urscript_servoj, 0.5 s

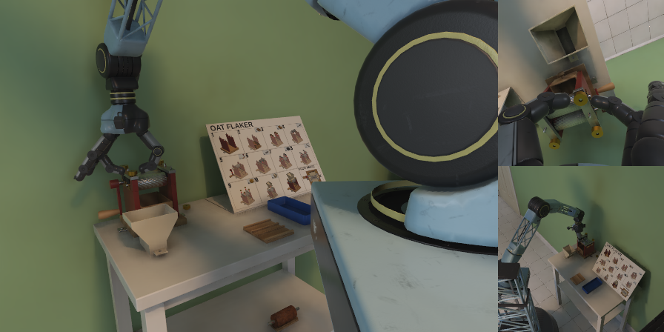R joints 43 39 2 91 -2 50 -55, 597 -491 967, 0 0 -100, 97 23 0, 33, tips 0 -30 158, 30 118 162, 0 27 160, -30 117 163. Torso joints 506. Base. Camera 216 295 1155, 9 -97 -22, -100 -9 -4
servoj([0.7590, 0.6766, 0.0284, 1.5946, -0.0275, 0.8694, -0.9546])
rq_move(200)
set_thumb([0.000, -0.030, 0.158])
set_index([0.030, 0.118, 0.162])
set_middle([0.000, 0.027, 0.160])
set_ring([-0.030, 0.117, 0.163])
set_torso([0.506])
set_base([0.000, 0.000, 0.0000])

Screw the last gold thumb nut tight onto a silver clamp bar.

servoj([0.7412, 0.5345, -0.0492, 1.7053, -0.0544, 0.8633, -0.8347])
rq_move(207)
set_thumb([0.000, -0.027, 0.158])
set_index([0.030, 0.124, 0.158])
set_middle([0.000, 0.025, 0.160])
set_ring([-0.030, 0.124, 0.157])
set_base([0.000, 0.000, 0.0002])
